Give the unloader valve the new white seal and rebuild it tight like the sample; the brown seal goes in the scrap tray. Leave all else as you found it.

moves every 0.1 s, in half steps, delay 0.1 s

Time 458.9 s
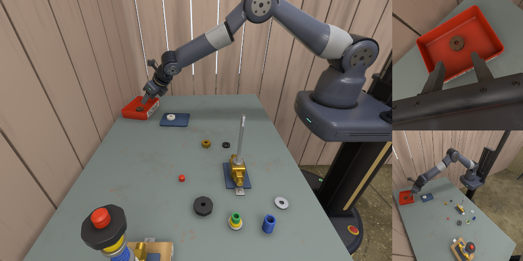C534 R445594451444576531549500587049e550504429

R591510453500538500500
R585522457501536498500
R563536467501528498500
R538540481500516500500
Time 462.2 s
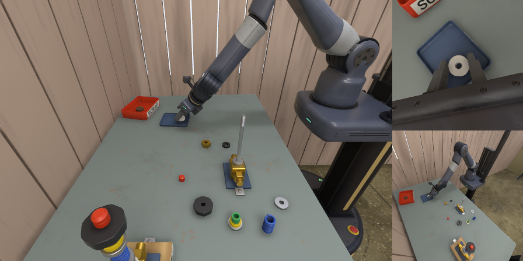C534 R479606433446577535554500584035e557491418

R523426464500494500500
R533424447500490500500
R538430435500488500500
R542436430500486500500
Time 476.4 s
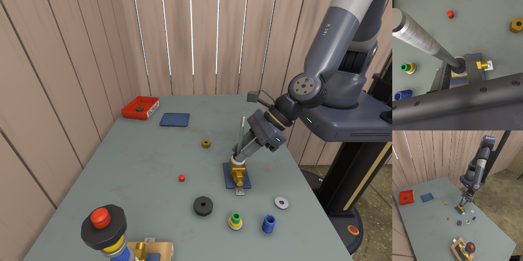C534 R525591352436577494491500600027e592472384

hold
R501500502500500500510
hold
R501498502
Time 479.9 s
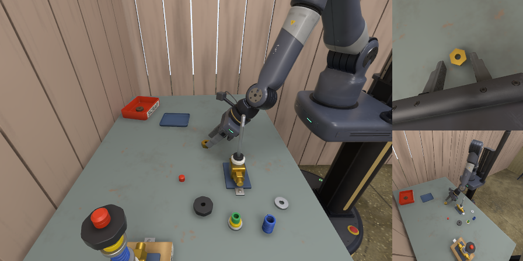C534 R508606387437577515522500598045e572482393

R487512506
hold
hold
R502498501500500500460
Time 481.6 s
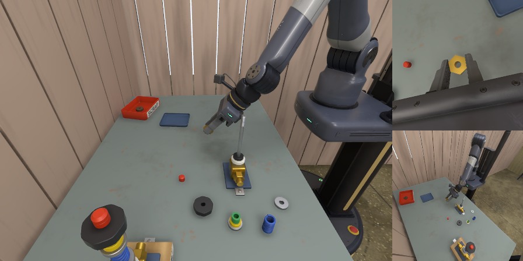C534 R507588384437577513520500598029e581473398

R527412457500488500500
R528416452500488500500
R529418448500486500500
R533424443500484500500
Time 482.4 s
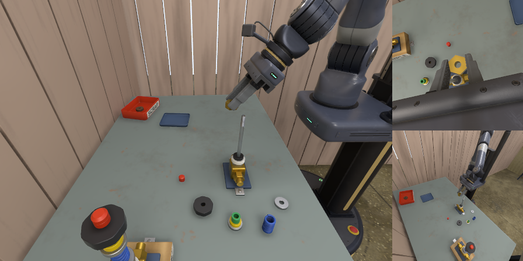C534 R520557361436577501501500600029e607458404

R525502457498490501500
R513508480498494501500
hold
hold
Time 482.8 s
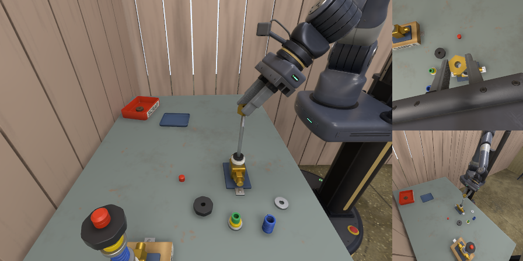C534 R526555351436576495492500600029e610458402

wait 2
R501500502
R501502502
R501506502
R501510504
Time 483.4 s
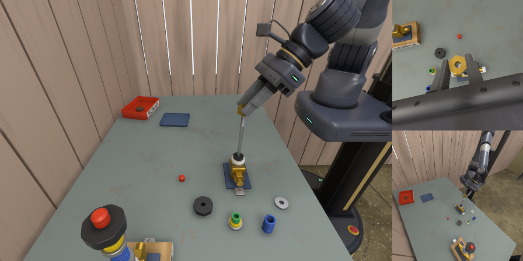C534 R525555352436577494492500600029e610458402

R501512504
R501510502
hold
R502500501
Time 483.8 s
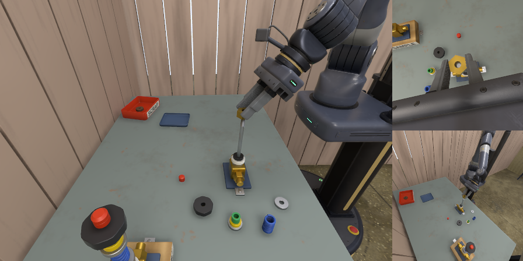C534 R525558352436576494492500600029e608459401

hold
hold
R501522502
R501548502
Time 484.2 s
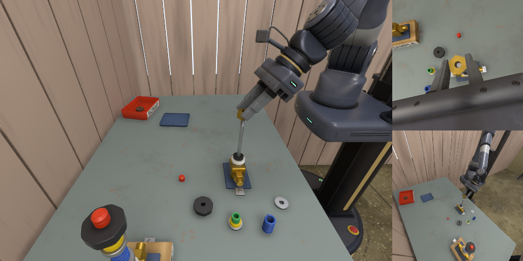C534 R526558352436576494492500600029e608459401

R501566502
R501574502
R501578502
R501578504
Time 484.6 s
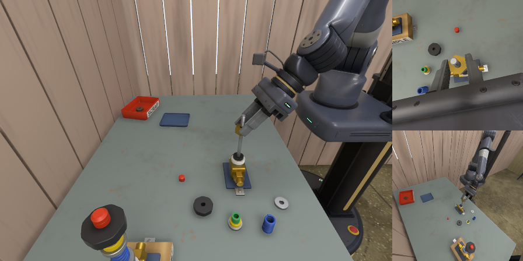C534 R525571351436576494491500600029e602463395

R501568504
R502556501
R502534501
R501516502
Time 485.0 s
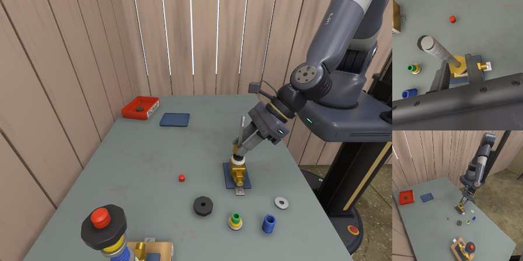C534 R525585351436576494491500600029e594470387

R501504504
hold
hold
hold
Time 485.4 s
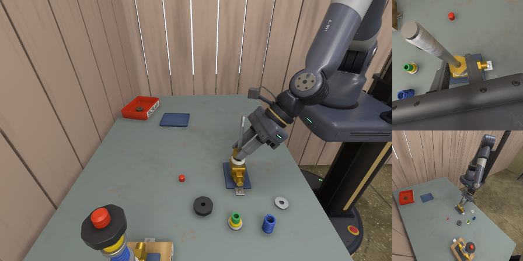C534 R525589352436576494491500600029e593471385

R501500502500500500517
hold
hold
hold
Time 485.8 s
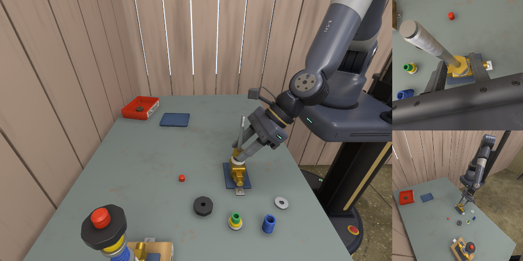C534 R525589352436576494491500600045e593471385

R513492502
R532478503500496500500
R555476495500490500500
R576486480500486500500
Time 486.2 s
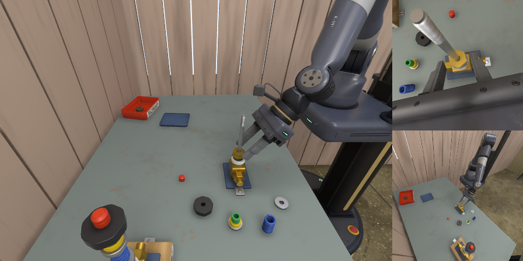C534 R528587352436576494490500600046e595469386

R584508459500480500500
R582532443500476500500
R572552433499476498500
R561562430499478498500
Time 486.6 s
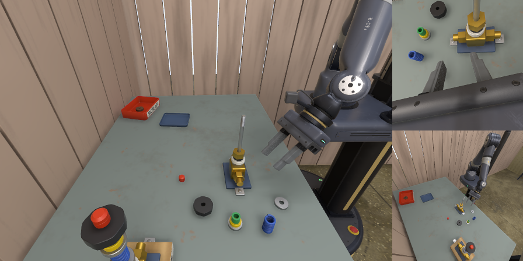C534 R547591341438576483474500597046e603468383

R544560437500482500500
R526552451500488500500
R510534468500492500500
R502516487
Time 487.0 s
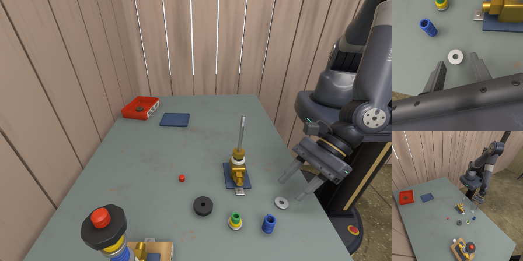C534 R555603329440577477463500593046e603477369

hold
hold
hold
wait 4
R489508499498502501500
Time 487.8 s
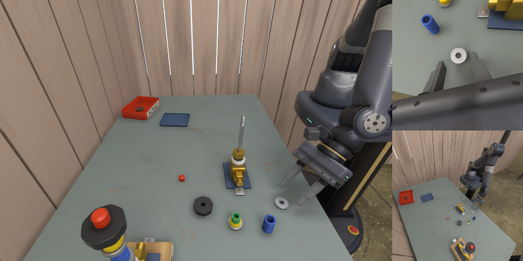C534 R556604328440577476462500592046e603479367

R478518496
R473524493500504500500
R477522492
R486512496
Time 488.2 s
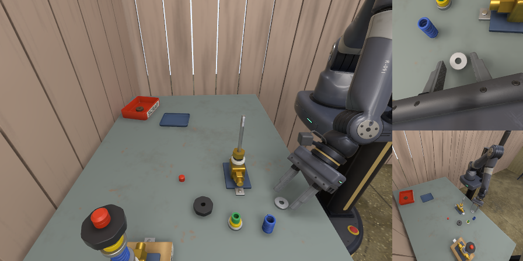C534 R552607327440576477464500593046e600483365

hold
hold
R501498502500500500460
R501498502500500500460
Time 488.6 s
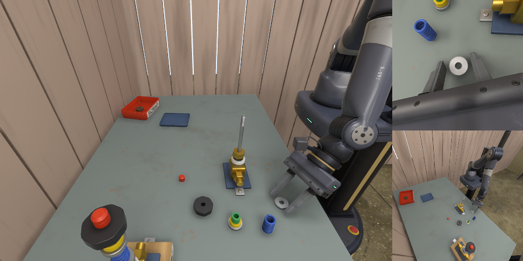C534 R550609326440576477464500593046e598484364

R501498502500500500460
R501498502500500500466
R500496500
R500482500
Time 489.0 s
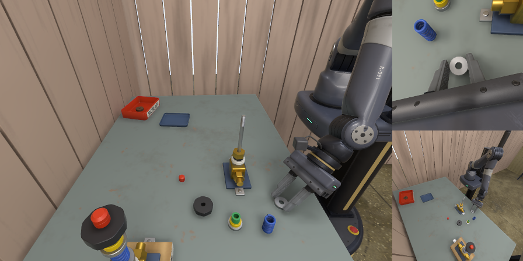C534 R550609326440577477464500593033e598484364

R501460502
R495430510500502500500
R488406516500506500500
R480396524500508500500
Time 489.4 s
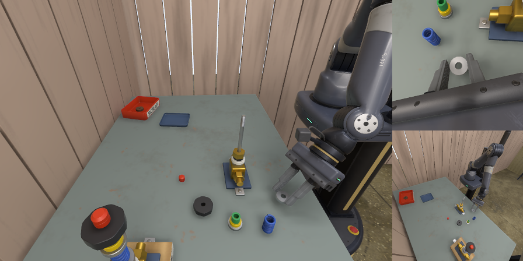C534 R549601326440577478465500594032e601478369

R473394531500508500500
R466398535500510500500
R463400540500512500500
R459406545500514500500
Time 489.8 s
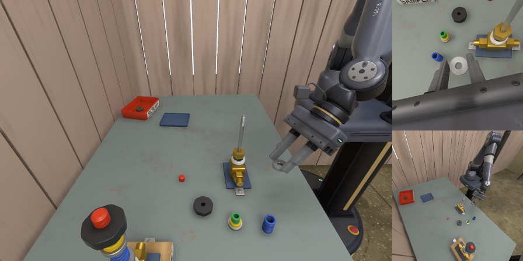C534 R544578332439577481471500596032e607465386

R454410551500516500500
R448420557500518500500
R445434562500518500500
R451466554501516502500
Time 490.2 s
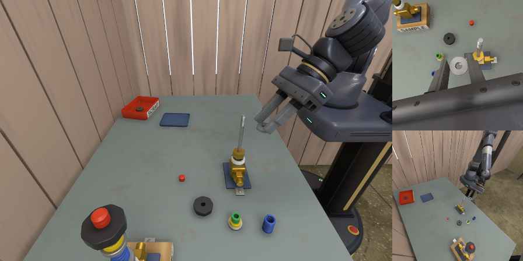C534 R534559343437577488482500598032e611458400

R462494540501512502500
R479506523
R495502510500502500500
hold
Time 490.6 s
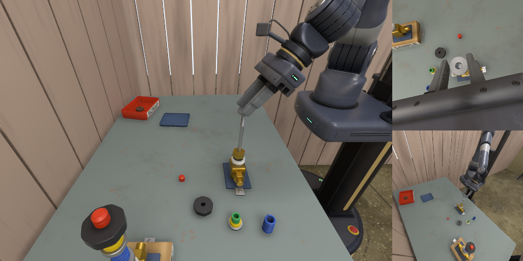C534 R525555352436577494491500600032e610458402

hold
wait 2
R501504502
R501508502
R501512502
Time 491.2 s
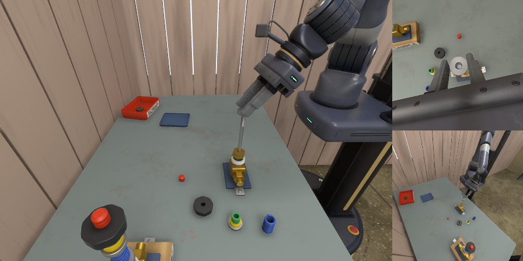C534 R525556352436577494491500600032e609458402

R501512502
hold
R501502502
hold
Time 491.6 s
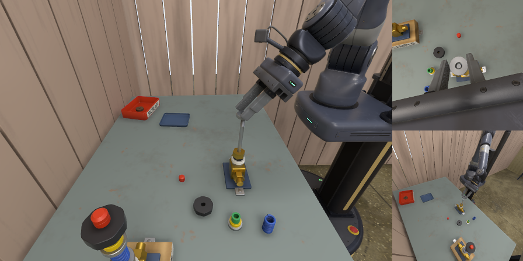C534 R525558352436577494491500600032e608459401

hold
R501528502
R501560502
R501582502
R501586502
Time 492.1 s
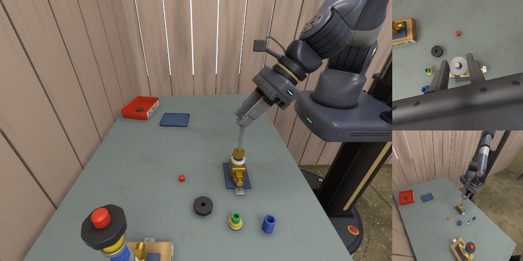C534 R525565352436577494491500600032e605461398

R501582504
R501570502
R502544501
R502518501
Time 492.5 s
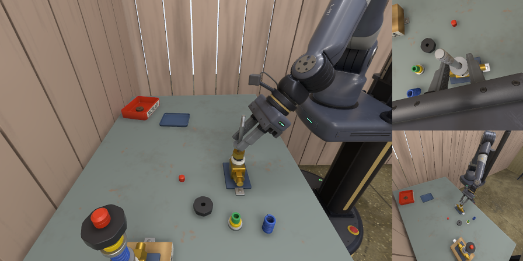C534 R525583352436577494491500600032e596468389

R501504504
hold
R501500502
hold
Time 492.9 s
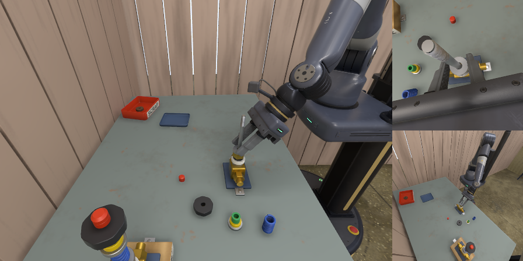C534 R525585352436577494491500600032e595469388

R501500502500502500510
hold
R501498502500500500500
hold
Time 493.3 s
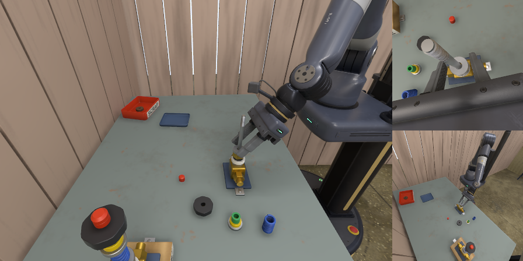C534 R525585352436577495492500600042e595469387

R501498502500500500503
hold
R504496501
R521486502500496500500
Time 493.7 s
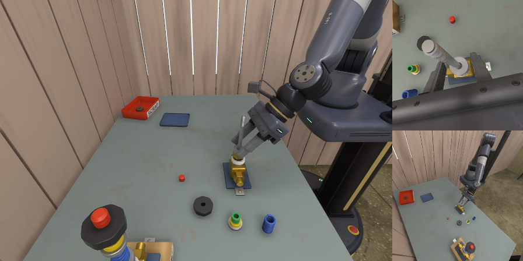C534 R525585352436577495492500600045e595469387

R542476501500494500500
R554480485500490500500
R555494461500484500500
R548516434500480500500
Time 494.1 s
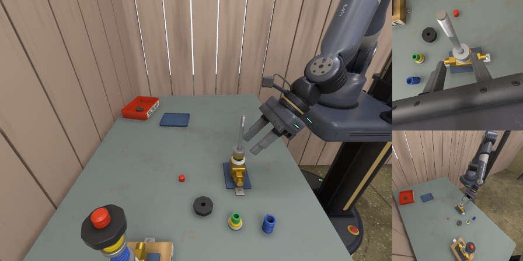C534 R534582349436577491486500599045e600466389

R538534416498480501490
R528546409500482500500
R519552407500482500500
R511554409498484501500
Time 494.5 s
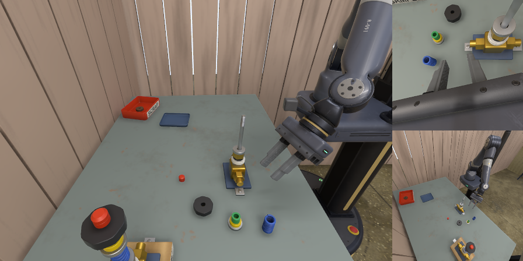C534 R541588333438577483473500596035e601471379

R507554417498486499500
R500548434499490498500
R493536454500494500500
R493518477
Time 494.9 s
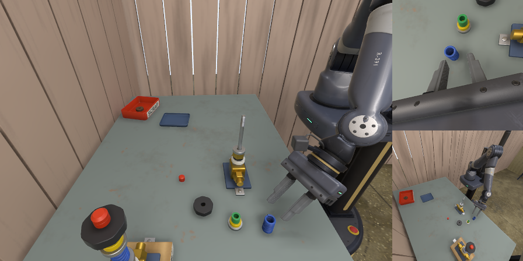C534 R542601314440577477463500593035e599482366

hold
R501498502
hold
R498500501
R489508497
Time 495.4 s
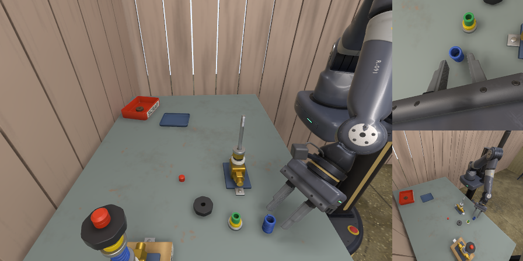C534 R542602312440577476463500593035e598485364

R480518495500502500500
R475522493500504500500
R477520492
R487512498
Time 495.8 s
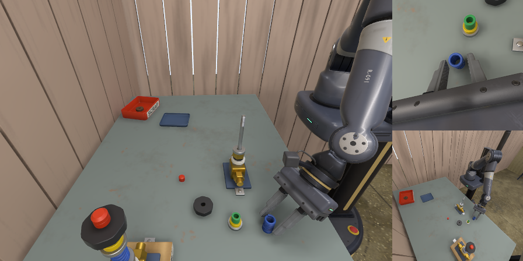C534 R537607310440577478464500593035e595489362

hold
R501498502
R501498502498502501464
hold
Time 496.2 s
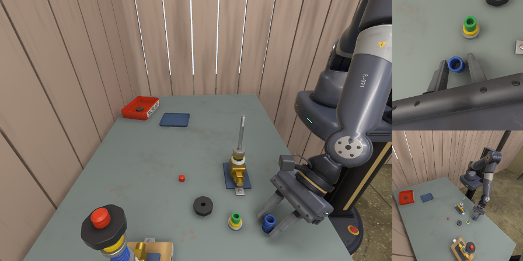C534 R536608310440577477465500594035e594490361

R502500501500500500500
hold
R501496502
R501482502
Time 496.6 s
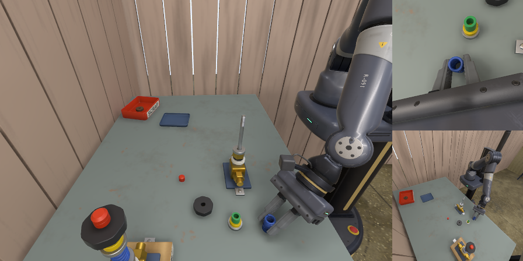C534 R536608310440577477465500594023e594490361

R501462502
R500434506
R498412513500502500500
R493404527500504500500
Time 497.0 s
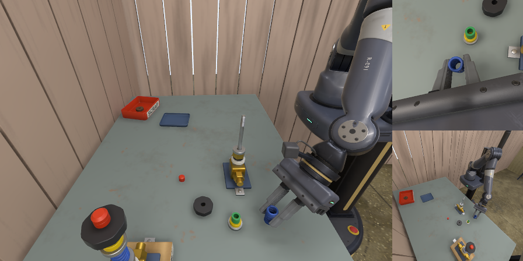C534 R536600310440577477465500594023e596485365

R490406538500506500500
R487412549500508500500
R487416558500510500500
R485422565500512500500
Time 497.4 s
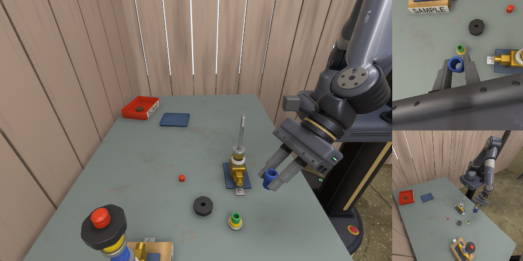C534 R534578319439577480470500595023e601472377

R482426570500514500500
R480432576500514500500
R479436579500516500500
R480442583502516499500
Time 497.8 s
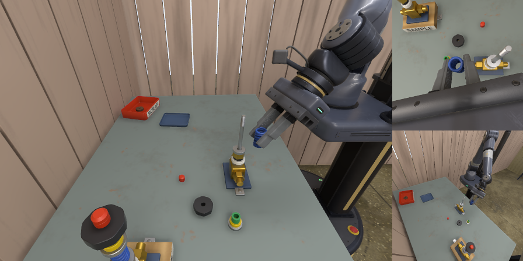C534 R530562335437577486479501598023e606463391

R481450580502516501500
R485470565501514502500
R488488545500510500500
R495498524500506500500
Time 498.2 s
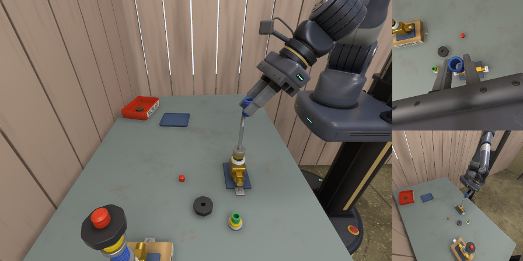C534 R526554350436577494490500600023e610458402

hold
hold
R501498502
hold
R499502502
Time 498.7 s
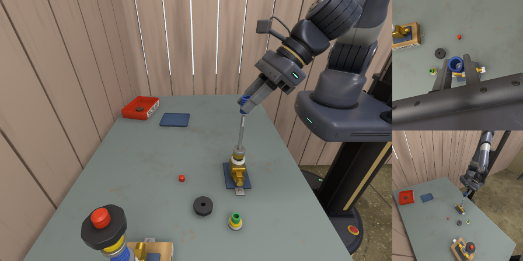C534 R525554352436577495492500600023e610458403

R498504501
R500506500
R501506502
R501508504
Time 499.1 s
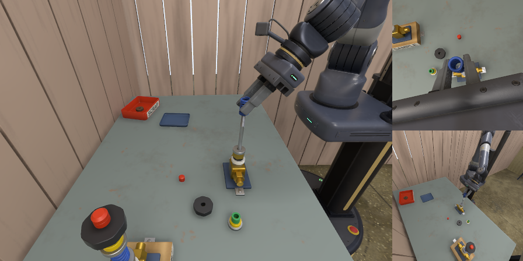C534 R525555352436577495492500600023e609458402

R501508504
R501504502
hold
hold
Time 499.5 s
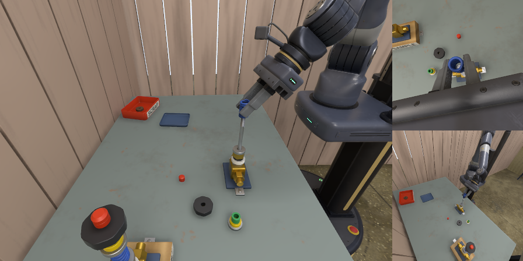C534 R525557352436577495492500600023e609458402

hold
R501526502
R501556502
R501576502
R502582501
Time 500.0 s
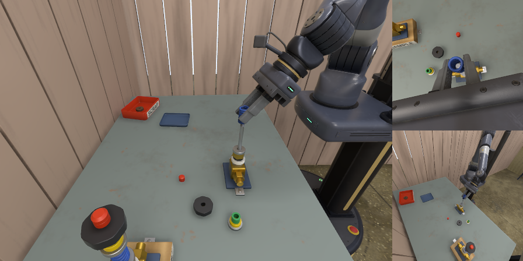C534 R525563352436577495492500600023e606460399

R502576501
R501566504
R501540504
R501518502
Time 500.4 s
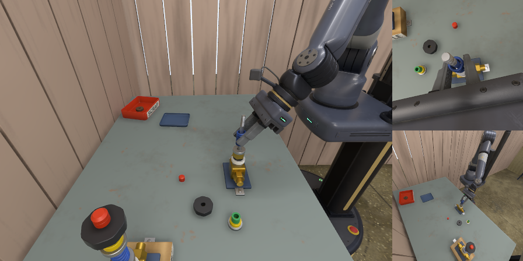C534 R525579351436577495492500600023e598466390

hold
hold
R501500502500500500513
hold
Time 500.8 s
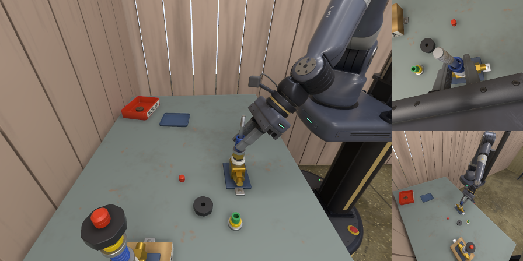C534 R525582351436577494492500600023e596467389

hold
hold
R505496503
R522486504500498500500
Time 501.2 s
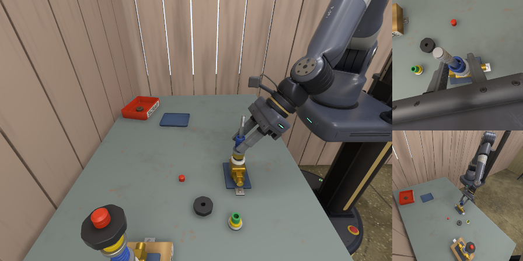C534 R525582351436577495492500600036e596468389

R540478501500494500500
R546492487500490500500
R544516465500488500500
R533538434500484500500
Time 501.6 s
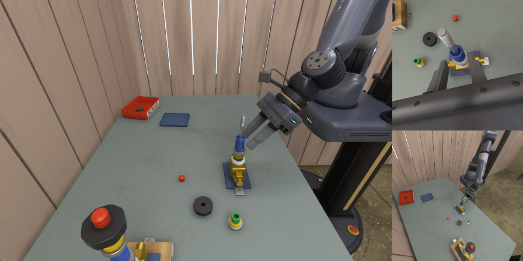C534 R532579350436577492487500599036e601465391

R522550410500482500510
R505550401500482500500
R488548401500486500500
R466552412498490501500
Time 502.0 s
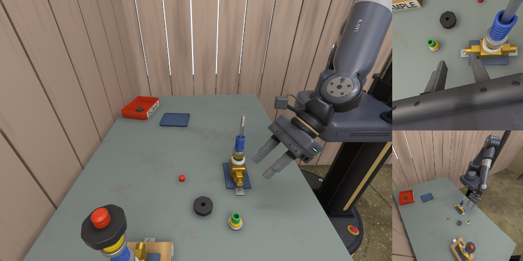C534 R536589332438577485475499597045e599472378

R450556427
R447550453499500498500
R455542473499502498500
R473522491498502501500
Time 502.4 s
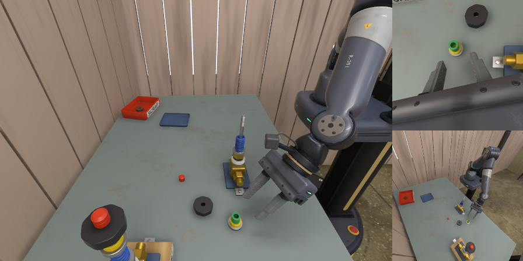C534 R528601316439577482472500596046e591486367

hold
hold
hold
R489508499
